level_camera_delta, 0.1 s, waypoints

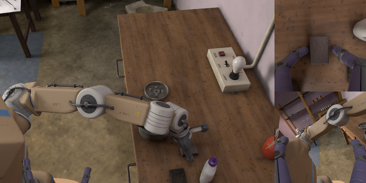R -190 619 285, -12 5 99, 87 48 8, 126, tips 0 -74 146, 0 74 147. L 182 888 481, 34 94 4, 10 0 -99, 50, tips 0 33 146, 0 -33 147. Camera 910, 0 76 65, 100 0 0

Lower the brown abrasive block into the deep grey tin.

R500500500 L500500501500500500485t500491500i500508500
